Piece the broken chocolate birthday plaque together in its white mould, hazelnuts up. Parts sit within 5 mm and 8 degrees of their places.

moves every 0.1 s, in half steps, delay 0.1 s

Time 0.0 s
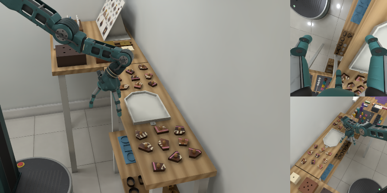C533 R467700544500600500600500509148t500416653i573542653m427542653e424618555

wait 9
R504498502
R521490512499508493500t500506500i495497500m505497500
R544482528498516486500t500512500i490494500m510494500
R566472552500528478500t500511500i490494500m510494500
R578464573503538475500t500509500i491495500m509495500
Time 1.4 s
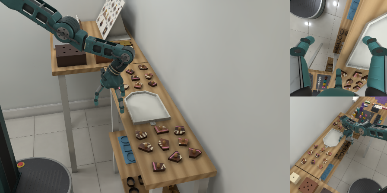C533 R473697548506600499600494501134t500425653i565538653m435538653e425617557

R565466599507548481500t500506500i491495500m509495500
R544472615510554489500t500505500i491495500m509495500
R517480626512558499500t500505500i491495500m509495500
R495486629513560504500t500507500i491495500m509495500
R473492629514562511500t500508500i491495500m509495500
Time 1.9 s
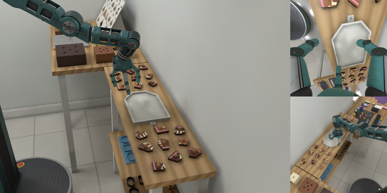C533 R485690575516599499589485457108t500434653i552530653m448530653e428614566

R455498625512564517500t500508500i490494500m510494500
R438500614507564517500t500508500i490494500m510494500
R424502605505564518500t500508499i490494495m510494495
R406502588503564512500t500508500i490494490m510494490
R394500571502562510500t500508500i490494486m510494486
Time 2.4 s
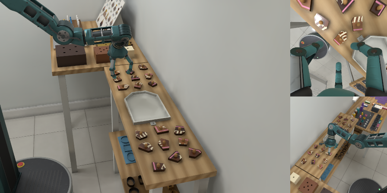C533 R471689605503600500553498415076t500447652i537521650m463521650e416628577

R389500546502554505500t500511494i490494488m510494488
R395498524501544503500t500512491i490494493m510494493
R416500508500530500500t500511488i491495497m509495497
R442500501500520500500t500512489i495497499m505497499
R470500499t500510493i496498500m504498500
